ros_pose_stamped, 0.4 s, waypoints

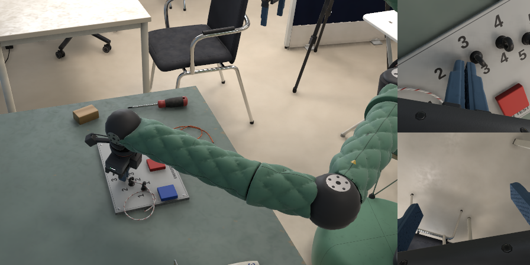R 640 12 991, 0 0 -100, 0 100 0, 110. L 584 874 836, 22 -14 -96, 24 -95 20, 2. Camera -138 1547 1724, 46 -65 -60, -80 -60 4
right_pose: {position: {x: 0.6403, y: 0.0118, z: 0.9911}, orientation: {x: 0.000, y: -1.000, z: 0.001, w: 0.001}}
right_gripper: {position: 0.1100}
left_pose: {position: {x: 0.5835, y: 0.8743, z: 0.8365}, orientation: {x: 0.982, y: 0.133, z: 0.101, w: 0.086}}
left_gripper: {position: 0.0017}

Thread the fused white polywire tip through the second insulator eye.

right_pose: {position: {x: 0.6415, y: 0.0119, z: 0.9904}, orientation: {x: 0.000, y: -1.000, z: 0.001, w: 0.001}}
left_pose: {position: {x: 0.6011, y: 0.8817, z: 0.8463}, orientation: {x: 0.970, y: 0.165, z: 0.164, w: 0.075}}
left_gripper: {position: 0.0000}
